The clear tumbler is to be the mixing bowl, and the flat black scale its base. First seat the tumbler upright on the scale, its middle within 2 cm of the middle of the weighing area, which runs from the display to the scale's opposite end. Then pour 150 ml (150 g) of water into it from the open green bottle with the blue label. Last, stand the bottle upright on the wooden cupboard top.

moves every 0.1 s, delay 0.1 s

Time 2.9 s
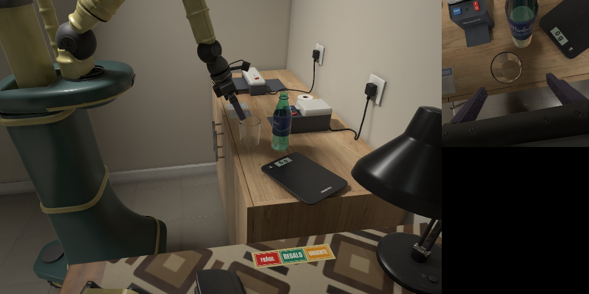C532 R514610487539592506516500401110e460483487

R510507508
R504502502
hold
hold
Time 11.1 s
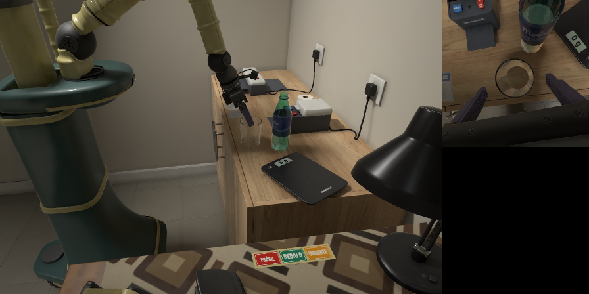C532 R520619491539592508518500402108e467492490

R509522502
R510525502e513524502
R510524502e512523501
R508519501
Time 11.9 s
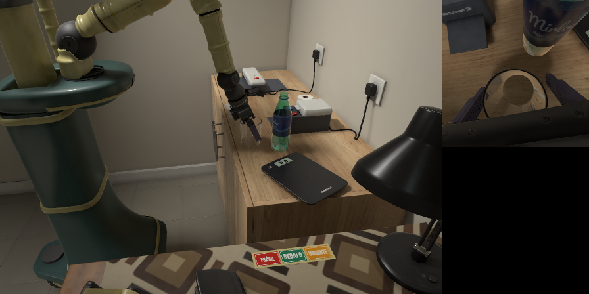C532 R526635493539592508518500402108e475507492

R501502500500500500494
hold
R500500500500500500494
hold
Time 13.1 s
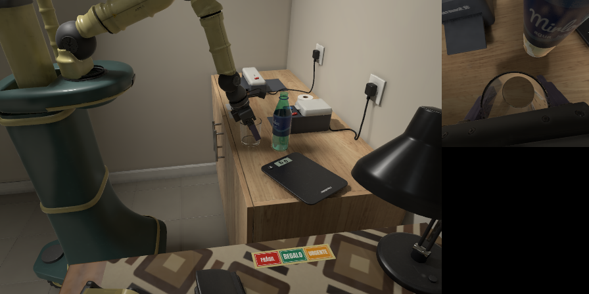C532 R527636493539592508518500402078e476509492

R500494500
R500487500
R500474500
R499462500
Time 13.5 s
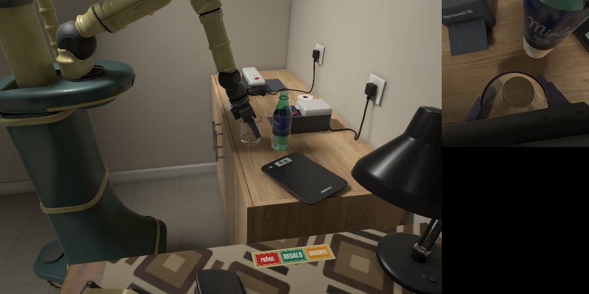C532 R527632493539592508518500402078e475507491

R499464500
R500474500
R500486500
hold
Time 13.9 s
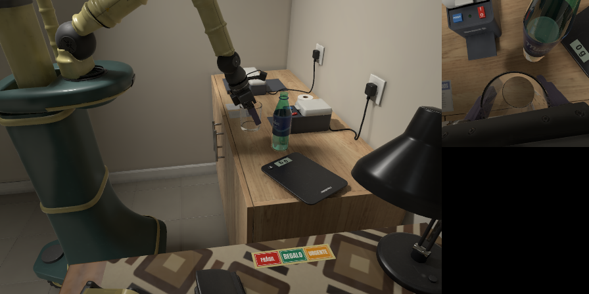C532 R527619493539592508518500402078e469496487

hold
R499499494
R498499486500502500500
R498499474500504500500
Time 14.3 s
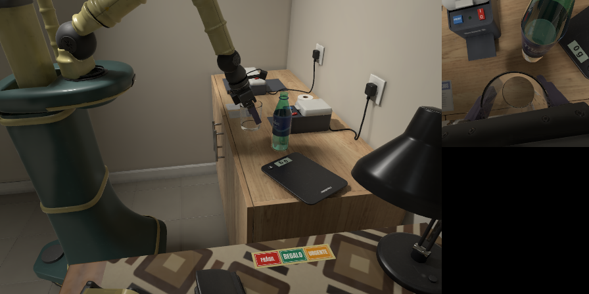C532 R527619491539592507518500402078e469495486

R499499465500506500500
R505500456500508500500
R512500451500510500500
R519500450500511500500
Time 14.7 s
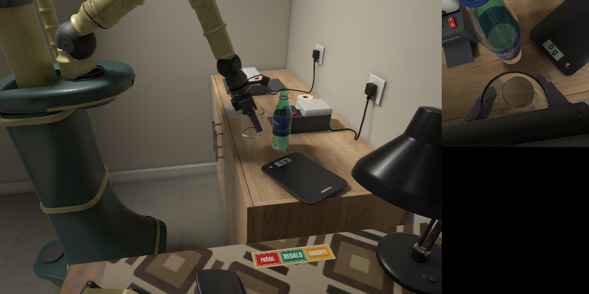C532 R528619475539592503508500400078e468495476

R525499451500511499500
R527499452500511499500
R528499453500511500500e499522466
R529499453500511500500
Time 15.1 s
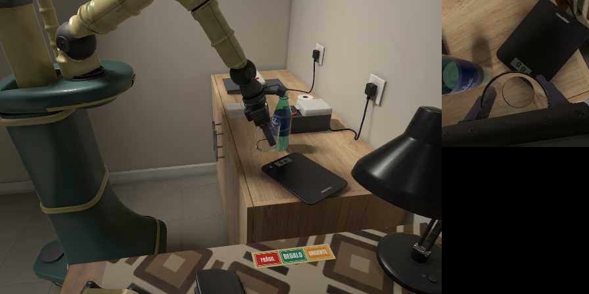C532 R538619453540592497491500400078e467502458

R530499456500510500500
R533499461499510499500
R537501467499510499500
R536506477500508500500
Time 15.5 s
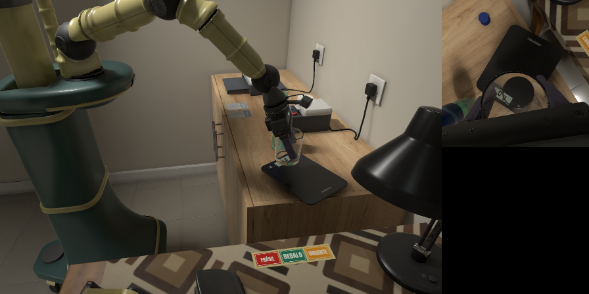C532 R552620435538592490476500403078e468515447

R531511485500506500500
R521516492500504499500
R512519497
R505518500
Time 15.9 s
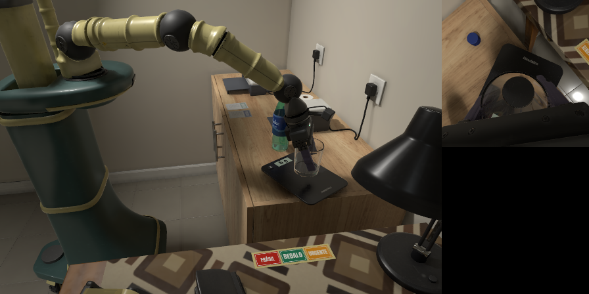C532 R564626428537592488467501405078e472534447

R502514501
R501508502
R500504502499500500532
hold
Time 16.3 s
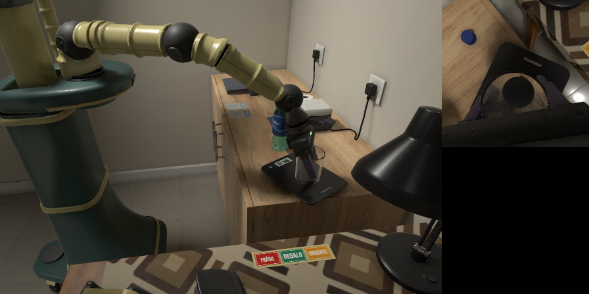C532 R565631428538592487468500405078e474541447

R499502501
hold
hold
hold
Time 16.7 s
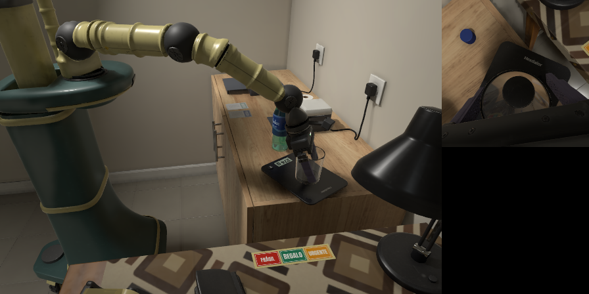C532 R565632428538592487468500405110e474542448

hold
hold
R499494500
R498487501
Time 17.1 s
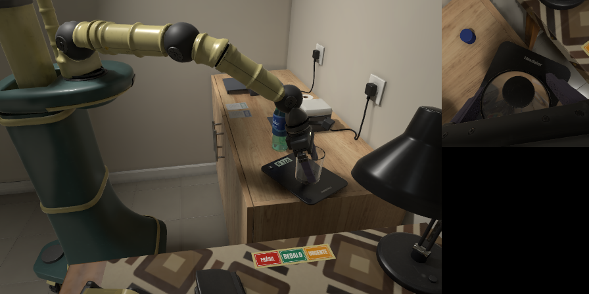C532 R565632429538592487468500405110e474542448

R496477501
R493469502
R490464504501499498500
R486466505501497496500
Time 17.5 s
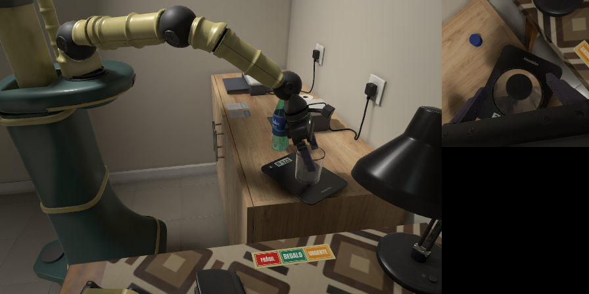C532 R563621429538592487468500405110e472532447

R485474509501494493500
R484484514501491491494
R482492517501489489500
R479496519501488487494
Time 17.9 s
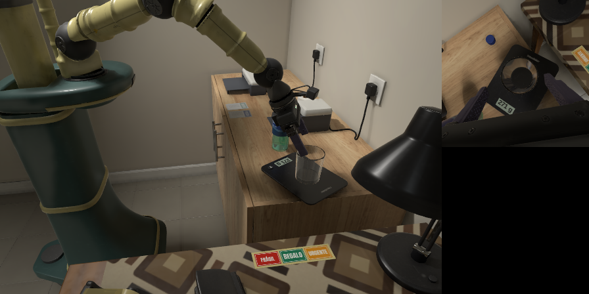C532 R556611434550586492478504403104e465514443

R477498519502488486500
R477498519502487486494
R478499520501487486500
R480498521501488486500
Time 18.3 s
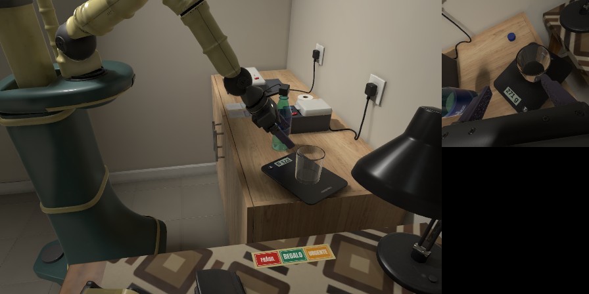C532 R546610442567574505498508400091e462503446

R485498525502488486500
R488497528502487485500
R491498529501487485500
R493498532501488486500
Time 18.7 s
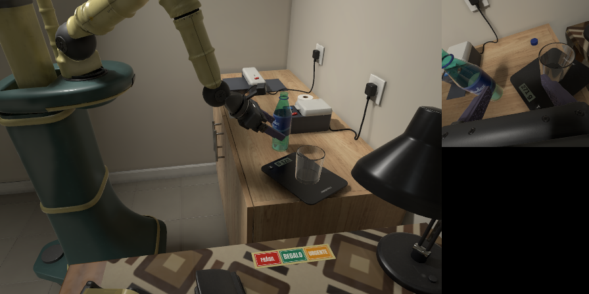C532 R540609454579558520519508402091e463503448

R494498533502488486500
R494498532502487486500
R493498528501489487500
R494498524501491489500
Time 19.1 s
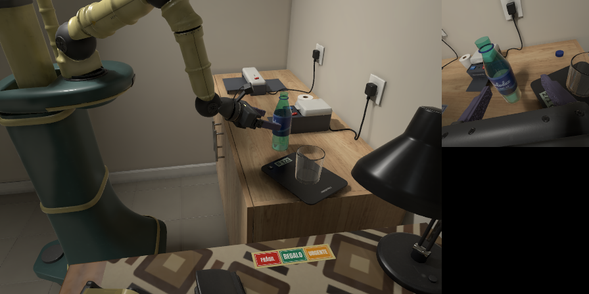C532 R537609468584540536537504407091e465509447

R496498518501493492500
R497499511501495495500
R499499505
hold
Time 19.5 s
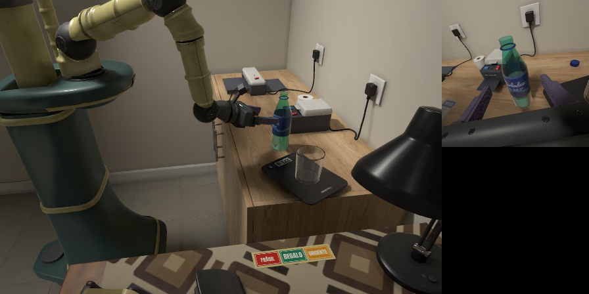C532 R535608474585531544546500411091e467514446

hold
hold
R504502502
R510504505
R518507509
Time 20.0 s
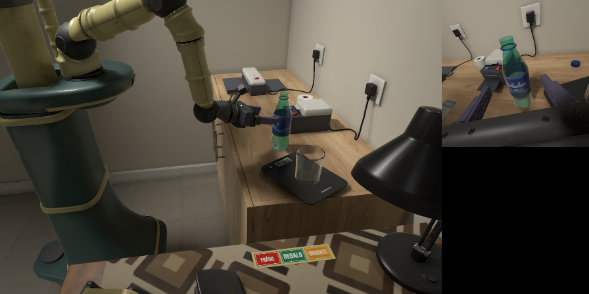C532 R536608475585531544546500411091e467514446

R525510513
R528511515
R528511515
R524508512
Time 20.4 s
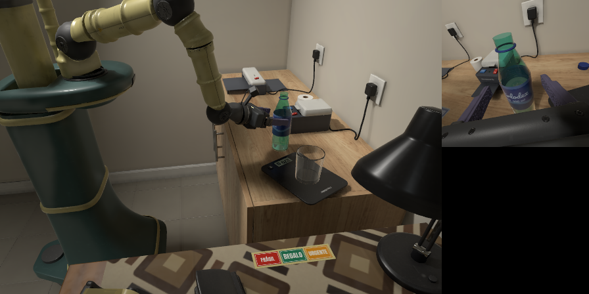C532 R546612480584531544546500411091e471520450

R518506509
R511504506
R507502504500500500493
R504501502
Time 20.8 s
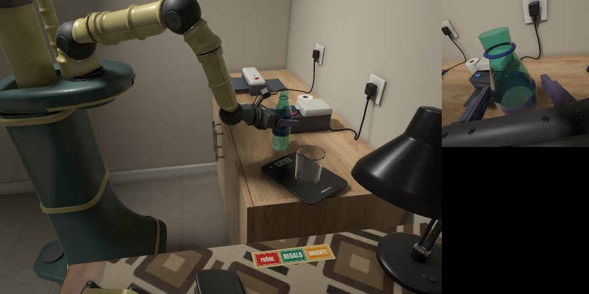C532 R555615484585531544546500411091e474525454

R502501501500500500493
R501500501500500500493
R500500501500500500493
R500500500500500500493
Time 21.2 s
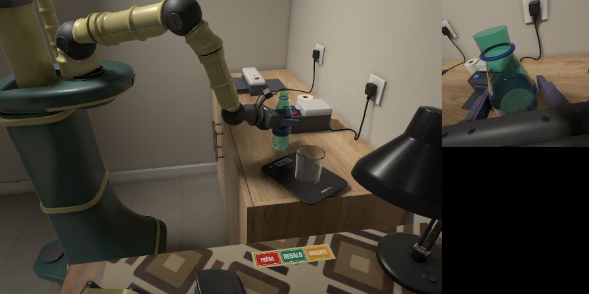C532 R556616485584531544546500411077e474526455

R500500500500500500493
R500499500500500500493
R500499500500500500493
R499500500500500500493
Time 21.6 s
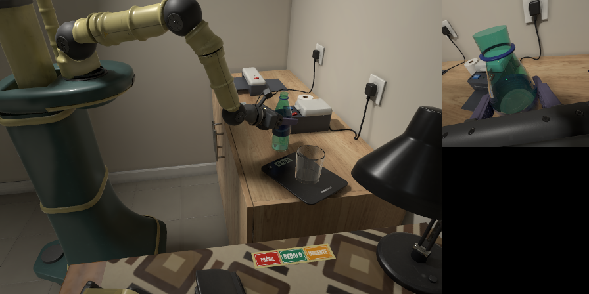C532 R556616485584531544546500411063e474526455

R500500500500500500493
hold
R500499500500500500493
R499496500500500500504
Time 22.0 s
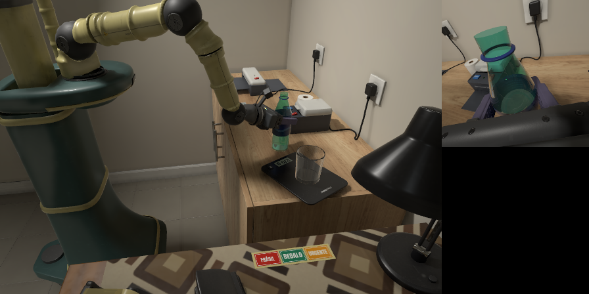C532 R556616485584531544546500411059e475526455

R500492500500500500504
R500485500
R500481500
R500483500
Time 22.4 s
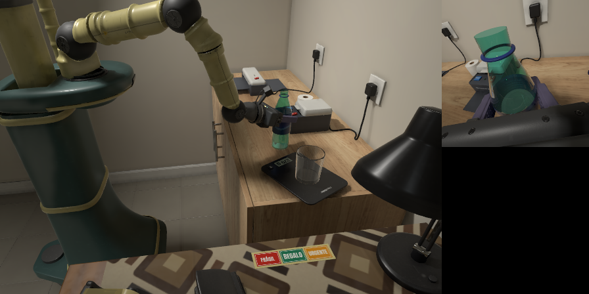C532 R556613485584531544546500411058e474523455

R499488500
hold
hold
R500499500
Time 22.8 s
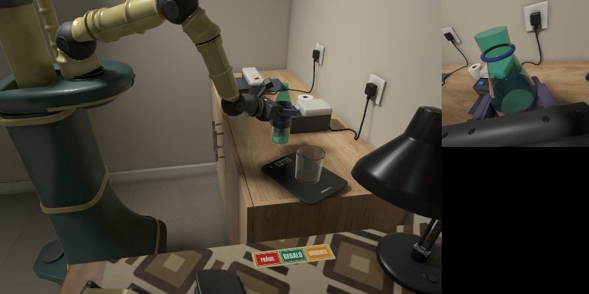C532 R556608485584531544546500411058e473519455

hold
hold
hold
R500493497499500499500
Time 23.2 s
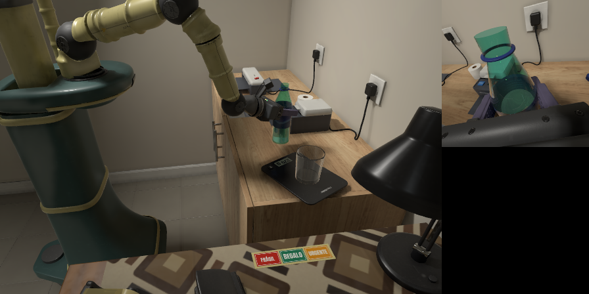C532 R556608485584531544546500411058e473519455

R501486494497500499500
R502475489495501498500
R504466485494501497500
R506459480492501496500
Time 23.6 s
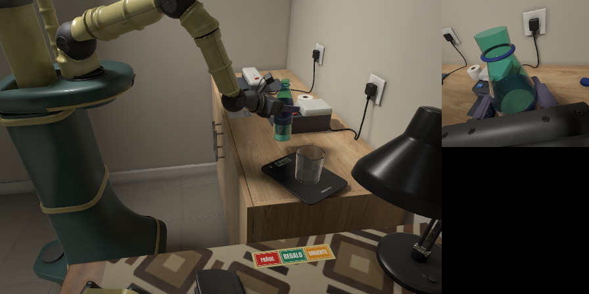C532 R557603482585531542545496411058e471514455

R507457476490501496500
R507464472489501495500
R509475468487501493500
R511488464485501493500
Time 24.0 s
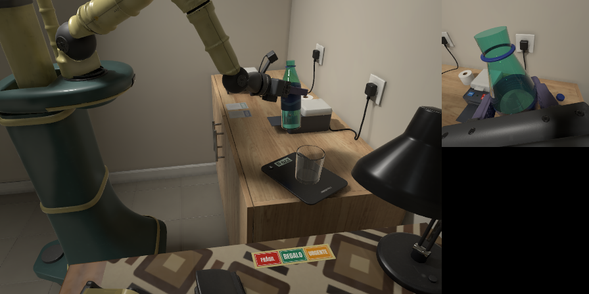C532 R559586472588532536544480412058e465501455

R512496461484501492500
R511501460483501492500
R511502459483501492500
R511502459483502492500
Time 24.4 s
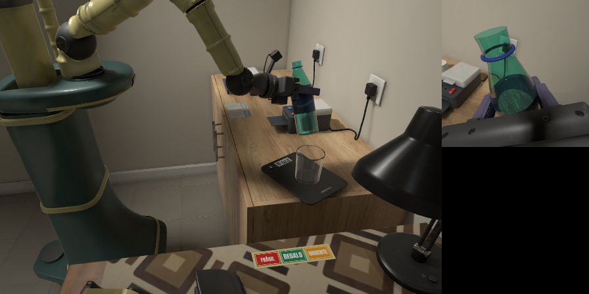C532 R564583455591529528539455420058e466503453

R511502458483502492500
R511502458483502492500
R511502459483502492500
R511504460483502492500
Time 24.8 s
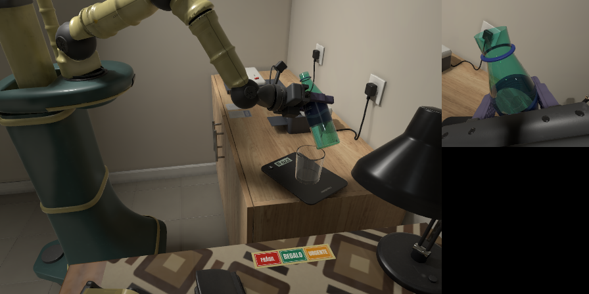C532 R569585437595524519531432433058e467511449

R511507462483501492500
R509515465485501493500e507536492
R508525468487502493500
R507536475489502494500
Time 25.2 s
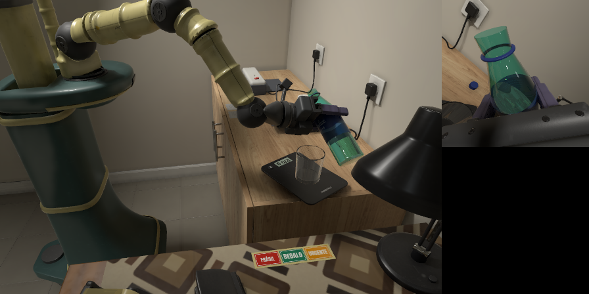C532 R574589420598518513521415452058e470524445

R506543477490502495500
R505542481492501496500
R503537485493501497500
R502526490495501498500
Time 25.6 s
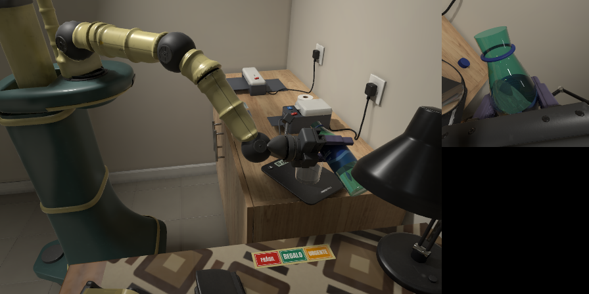C532 R577606410599512509514407465058e470549440

R501516494497501498500
R500506497
hold
hold
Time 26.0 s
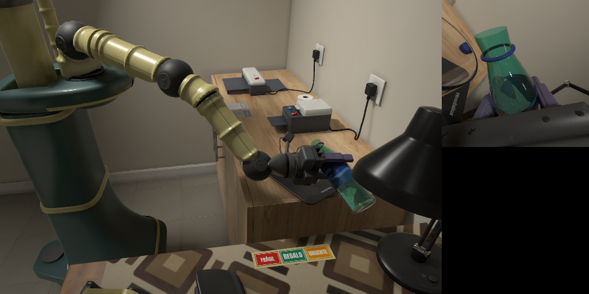C532 R578614407599510507512406469059e468562439

R500499500499500500500
hold
hold
R499499501497500499500
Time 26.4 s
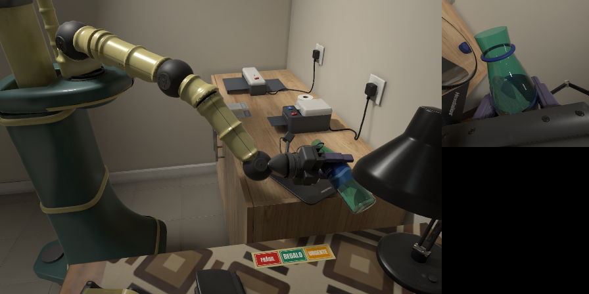C532 R578614407599510507512405470058e468562439

R500498500495500498500
R500497500493500497500
R500496499492500497500
R500495500491500496500
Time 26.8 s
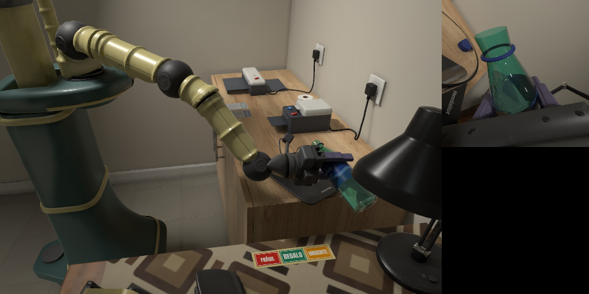C532 R578614407599508507509403476058e468563439

R500495500491500496500
R499496500492500497500
R499495500493500497500
R500495500494500498500
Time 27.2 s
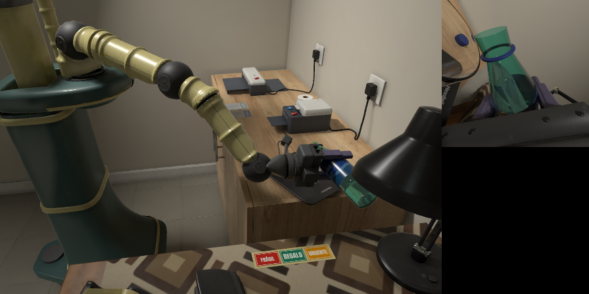C532 R578613407600504506505401488058e467564440

R500495500495500498500
hold
hold
R500498500499500499500
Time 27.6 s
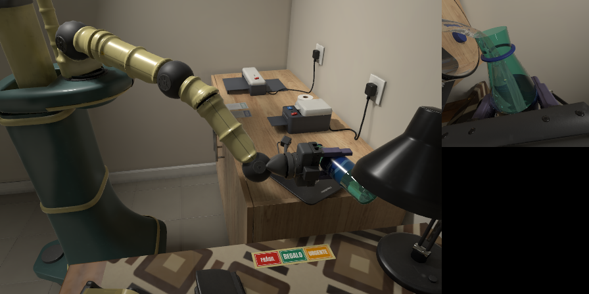C532 R578611406600502506502400494058e468563440

hold
R499498500499500500500
R499498500499500500500
hold
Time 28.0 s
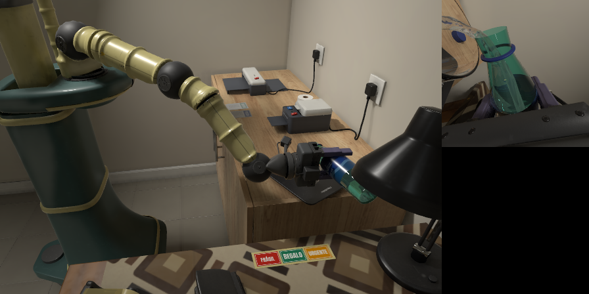C532 R578611406600501506502400495058e468563440

R500499501499500500500
hold
R500498500499500499500
R499498500
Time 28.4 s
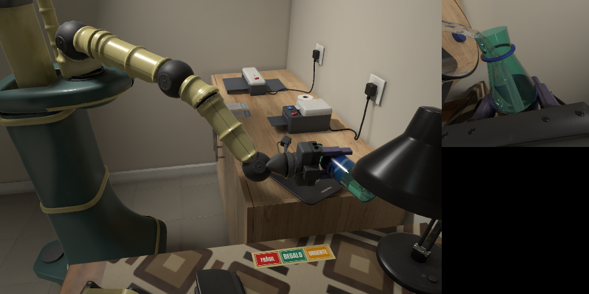C532 R578611407600502506502400496058e468563440

R499498500499500499500
R500498500498500500500
R500499500
hold
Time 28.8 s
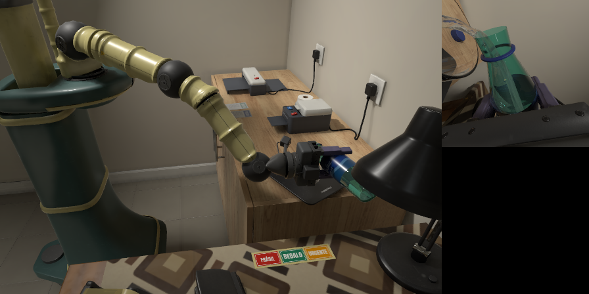C532 R578610407600501506501400498058e468563440

hold
hold
hold
hold
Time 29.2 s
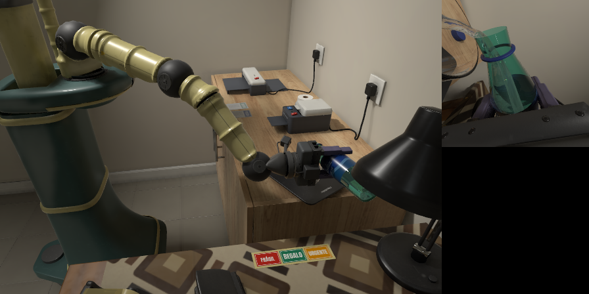C532 R578610407600501506501400498058e468563440

R499497500498500499500
R499496500497500498500
hold
hold
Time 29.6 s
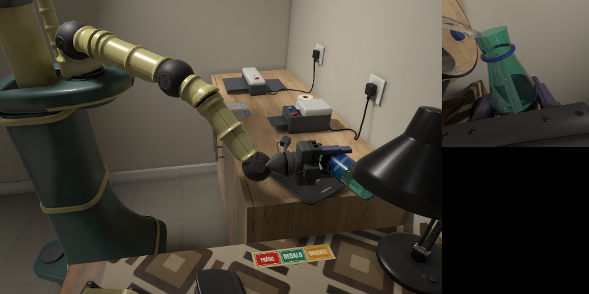C532 R578610407600500506500400500058e468562440

R500498501499500500500
hold
hold
R500499500499500499500
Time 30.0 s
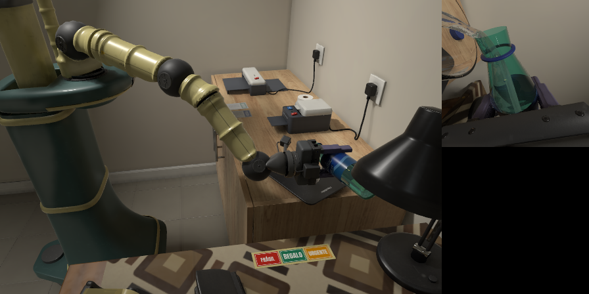C532 R578609407600500506500400501058e468562440

hold
hold
hold
R499499500
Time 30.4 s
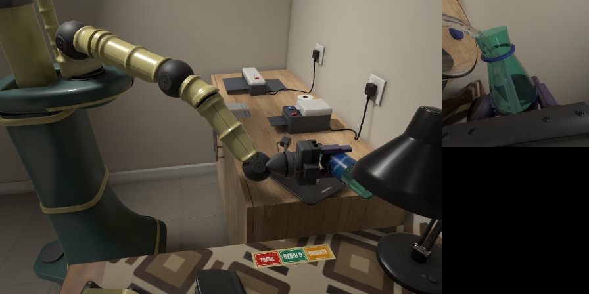C532 R578609407600499506499400502058e468563440

hold
hold
hold
hold
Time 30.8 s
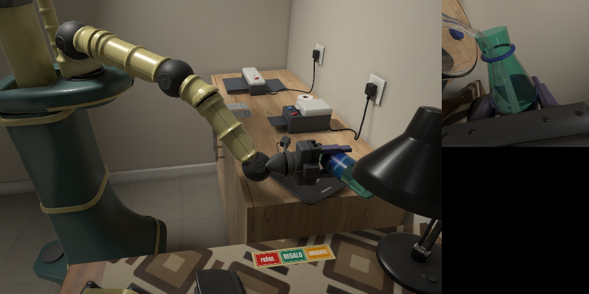C532 R578609407600499506499400502058e468563440

hold
hold
hold
hold
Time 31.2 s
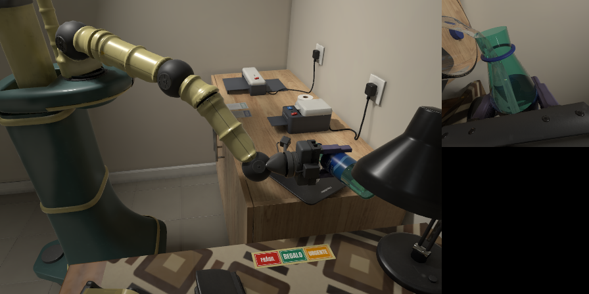C532 R578609407600499506499400502058e468563440

hold
hold
hold
hold
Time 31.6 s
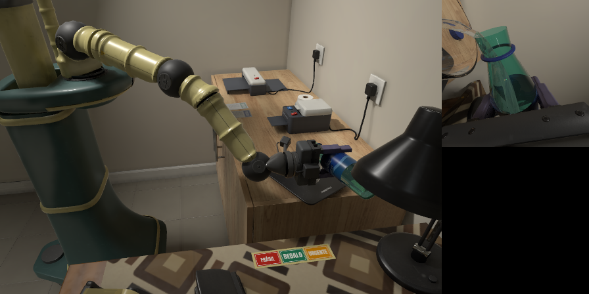C532 R578609407600499506499400502058e468563440

hold
hold
hold
hold
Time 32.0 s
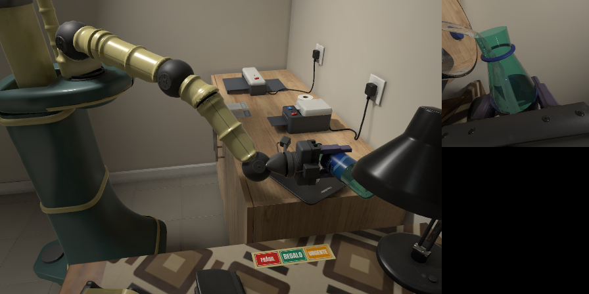C532 R578609407600499506499400502058e468563440

hold
R500500500501500501500
R500502500503500501500
R500504500506500502500
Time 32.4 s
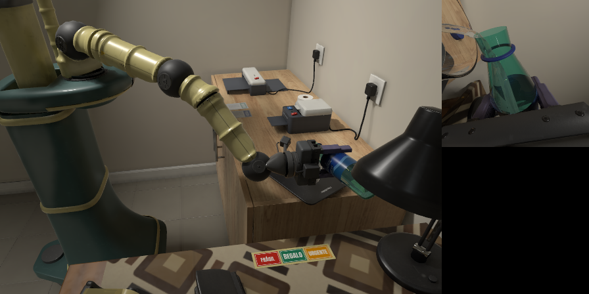C532 R578609407600500506500400501058e468562440

R500507499509500504500
R500506499509500504500
R499504500508500504500
R499502500505500502500
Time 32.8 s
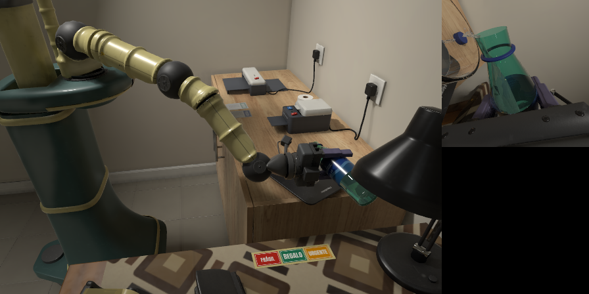C532 R578612407600503506504401489058e467564439

hold
hold
hold
hold
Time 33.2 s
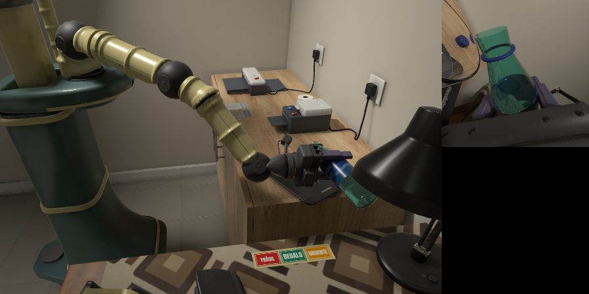C532 R578613407600505506506401484058e467563439

hold
R500498500
hold
hold
